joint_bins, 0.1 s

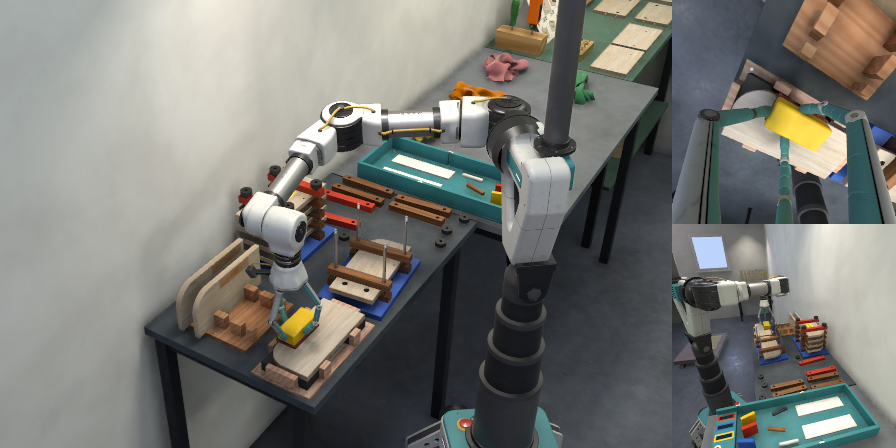R joints 90 13 -100 72 -89 80 7, 561 54 78, -1 -1 -100, -61 -79 1, 47, tips 0 -26 197, 27 17 198, -27 17 198. Torso joints 364. Base. Camera 596 1584 1437, -7 -82 -57, -100 9 0

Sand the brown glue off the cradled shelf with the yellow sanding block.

129 134 128 138 127 127 131 47 128 128 128 128 128 128 128 128 128 128 128 128 128
